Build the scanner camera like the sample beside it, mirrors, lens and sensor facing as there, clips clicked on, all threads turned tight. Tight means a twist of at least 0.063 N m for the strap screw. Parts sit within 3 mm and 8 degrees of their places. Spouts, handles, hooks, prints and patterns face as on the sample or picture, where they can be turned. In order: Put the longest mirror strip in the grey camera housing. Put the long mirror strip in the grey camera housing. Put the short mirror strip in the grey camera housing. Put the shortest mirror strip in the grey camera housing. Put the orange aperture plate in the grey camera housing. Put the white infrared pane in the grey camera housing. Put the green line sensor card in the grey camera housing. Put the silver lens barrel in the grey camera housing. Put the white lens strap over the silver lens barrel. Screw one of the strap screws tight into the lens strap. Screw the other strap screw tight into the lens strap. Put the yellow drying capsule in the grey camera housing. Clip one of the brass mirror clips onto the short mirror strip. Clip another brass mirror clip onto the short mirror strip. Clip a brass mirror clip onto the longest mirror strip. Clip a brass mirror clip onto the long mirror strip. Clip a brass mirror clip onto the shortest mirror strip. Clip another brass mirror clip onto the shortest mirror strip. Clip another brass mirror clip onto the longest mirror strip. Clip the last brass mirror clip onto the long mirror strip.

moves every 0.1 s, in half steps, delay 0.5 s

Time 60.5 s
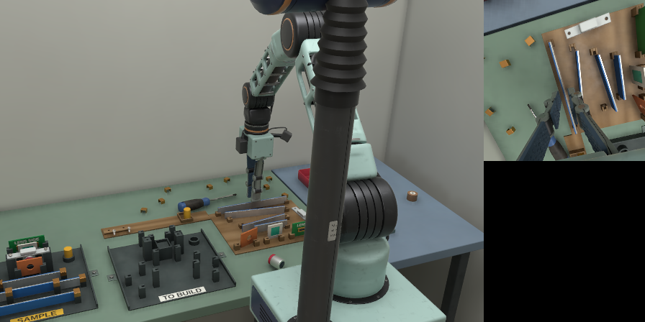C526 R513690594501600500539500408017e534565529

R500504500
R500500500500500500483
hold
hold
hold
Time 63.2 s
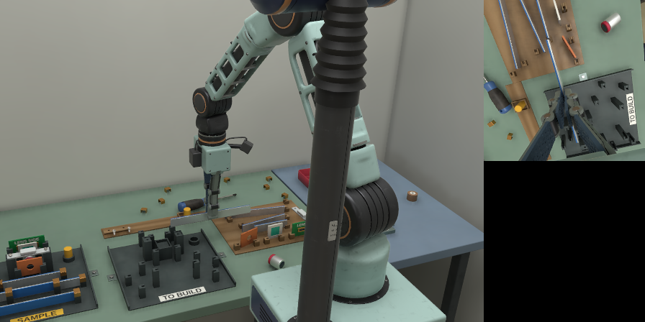C526 R485679548501600501539500408003e526548500

R478526464
R489522480
R496514493
hold
hold
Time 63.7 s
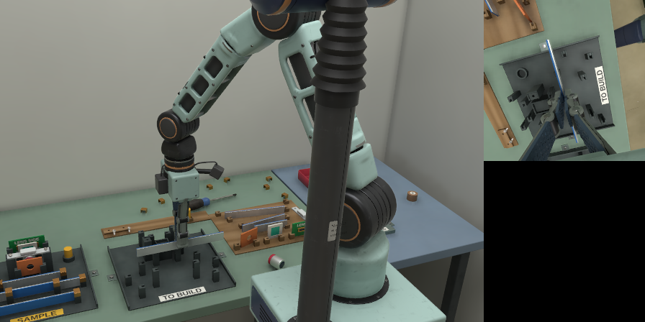C526 R470683522501600501539500408003e519547491

hold
R500500500
R500504500
R501508502497500500500
R500512503
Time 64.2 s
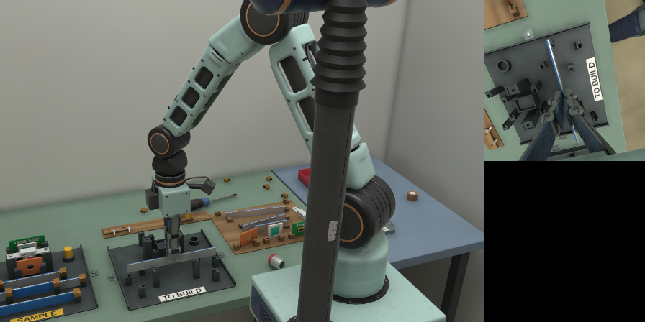C526 R467688517501600500539500408003e515549491

R500512503
R500512500
R502510499
R500512500
R500512500
R500510500
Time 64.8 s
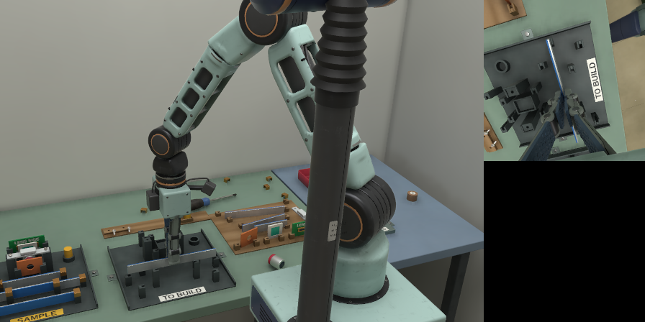C526 R467689517501600499539499408003e514550493

R500510500
R500510500
R500510500
R500508500
hold
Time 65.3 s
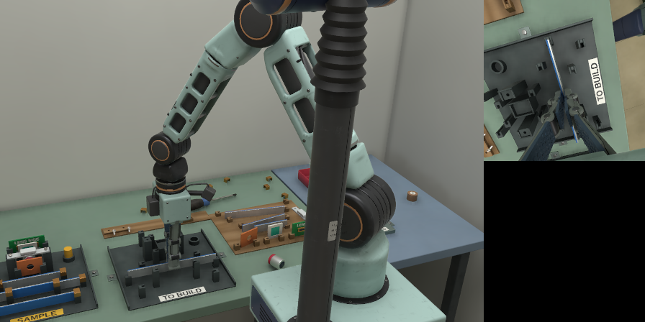C526 R467693517501600499539499408003e512551494

hold
hold
R500502500500500500510
R500502500500500500507
hold
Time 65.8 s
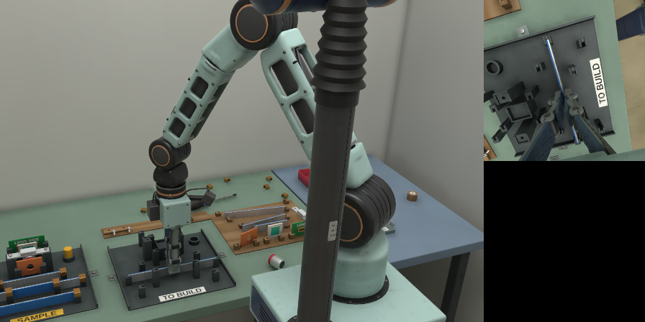C526 R467695517501600499539499408003e510553495

hold
R500496500
R500482500
R503466503500500500523
R512452518
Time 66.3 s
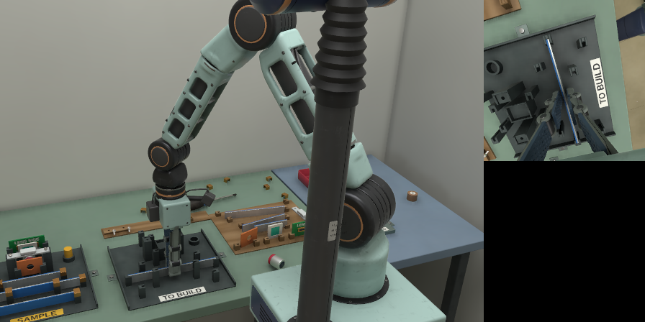C526 R467695517501600499539499408013e510553495

R526450538500502500500
R545456567500504500500
R560466588500506500500
R569478599500506500500e533496522
R570488600501506502500e526502528
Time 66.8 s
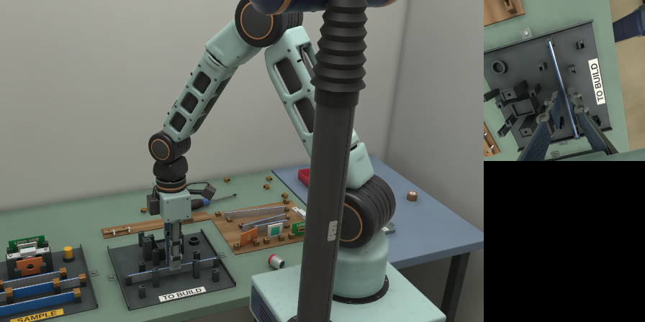C526 R467690518501600499539499408020e513551494

R570496603501506502500e523506538
R573500603
R571504605500506500500
R570506603
R569510599503506500500
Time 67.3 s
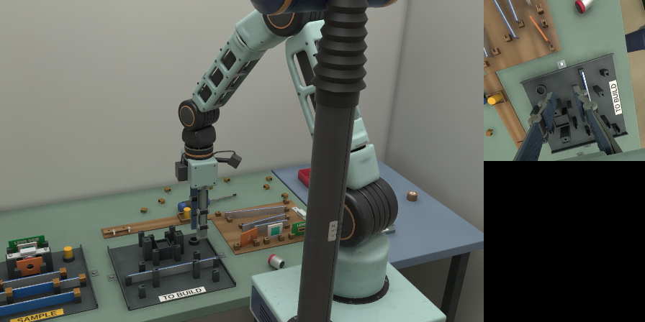C526 R482681539500600499535499406036e524547496

R566512596503506500500
R558514582503504500500
R546516565503504500500
R533516546
R519516529500502500500
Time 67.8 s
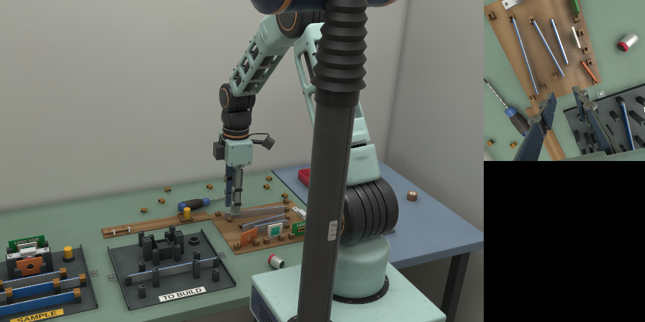C526 R501681567499600498530499405036e530551509

R507508512
R501502504
hold
R499500498
hold
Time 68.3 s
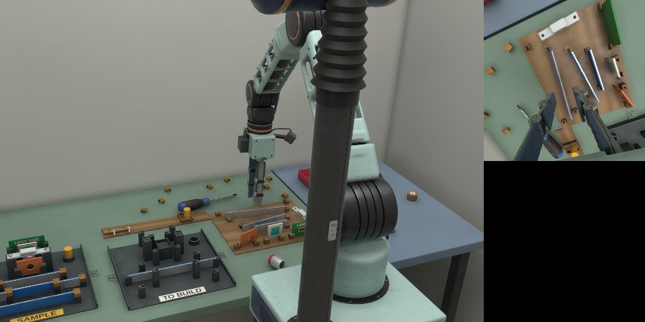C526 R514686585499600499527500404036e535558521

hold
hold
R502500499
hold
hold
hold
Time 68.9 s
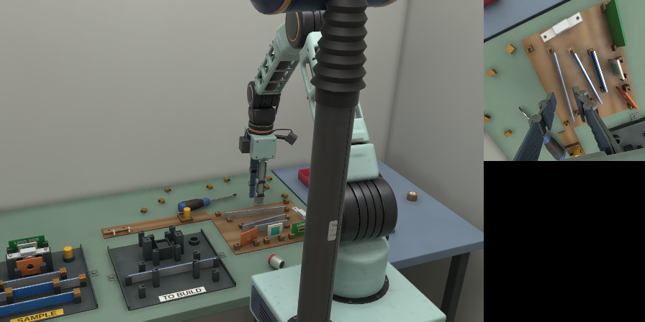C526 R514686586499600499526500404036e535559523

R497510500502500499481
R497522500
R499528498500500497500
R499528498
R499524498
R500520500
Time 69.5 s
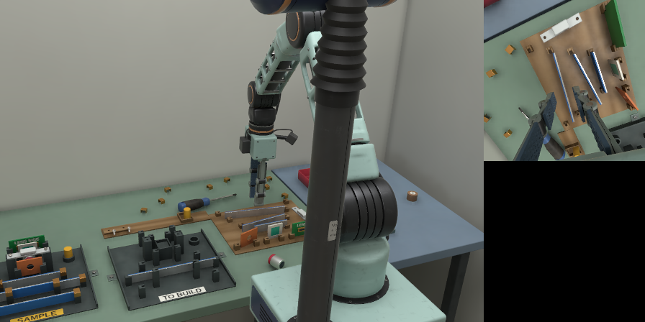C526 R514686586499600499526500404036e535559523

R500518500
R500516500
R500510500
hold
hold
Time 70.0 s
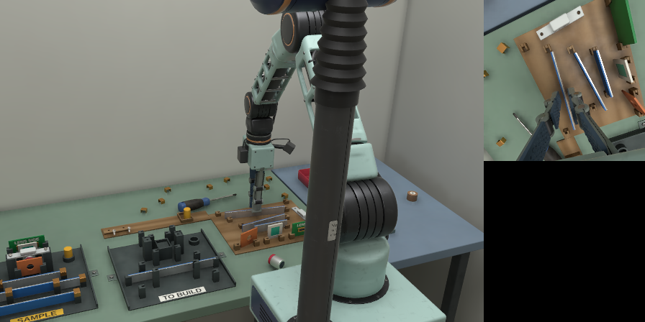C526 R514693586500600500526500404017e533562525

R500500500500500500483
hold
hold
hold
hold
hold
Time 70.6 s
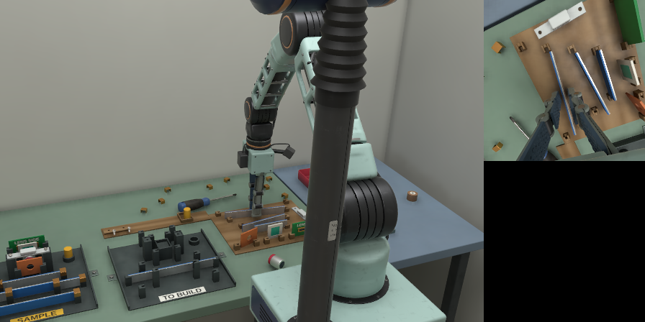C526 R514696586500600500526500404017e533563527

hold
hold
R500482500
R499464496500504500500
R493454485500516500500
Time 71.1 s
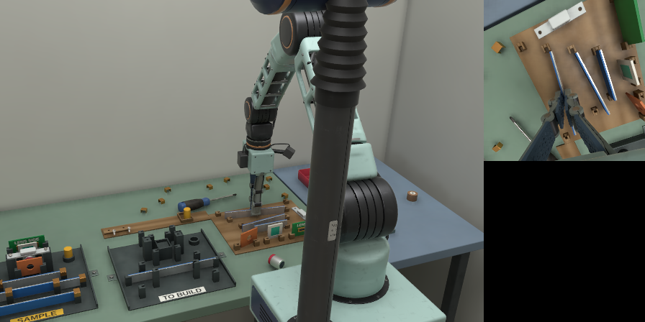C526 R514696586500600500526500404003e533564527

R484456472500532500500
R472460450500552500500e473466445
R466466434500568500500
R460472424499578498500
R459478422497584500500
R458484421498586501500
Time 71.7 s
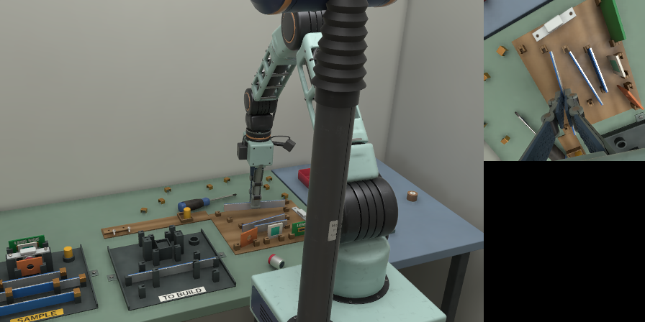C526 R513689584500600500518500402003e533560523

R458486421500586500500
R458488421499586498500
R458492421497586500500
R458496421498586501500
R459496419498586501500
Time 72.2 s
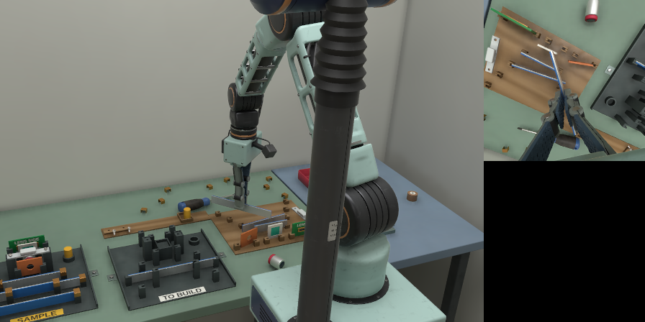C526 R503681565500600501451501413003e526551506

R461496421498586501500
R459500422498586501500
R458502421500586500500
R458504421500586500500e484498449
R459506422498584501500
